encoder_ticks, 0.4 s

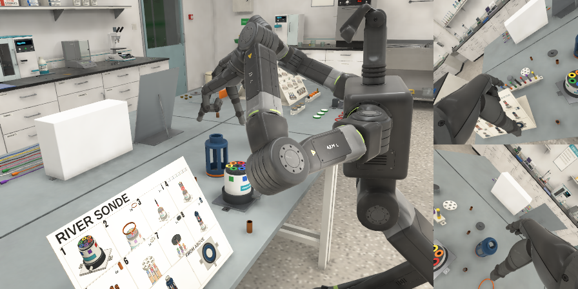R joints 111 31 -68 99 -105 103 -117, 497 -93 379, 0 -1 -100, 100 0 0, 96, tips 15 -12 123, 21 106 124, 4 106 125, -13 107 122, -28 104 102. L joints 92 60 -36 119 82 -115 48, 396 305 370, 0 -1 -100, -100 0 0, 72, tips 15 12 123, 15 -106 124, 6 -44 74, -10 -40 66, -21 -39 60. Torso joints 261. Base. Camera 96 1145 626, 33 -88 -34, -94 -34 -3
3313,2395,1271,3170,850,3222,717,96,15,-12,123,21,106,124,4,106,125,-13,107,122,-28,104,102,3093,2730,1642,3399,2979,736,2594,72,15,12,123,15,-106,124,6,-44,74,-10,-40,66,-21,-39,60,261,0,0,2048

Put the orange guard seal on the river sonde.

3314,2389,1269,3164,848,3222,718,96,15,-12,123,21,106,124,4,106,125,-13,107,122,-28,104,102,3089,2736,1643,3397,2978,742,2587,72,15,12,123,16,-106,124,6,-44,74,-10,-41,66,-21,-39,60,261,-28,-78,2077
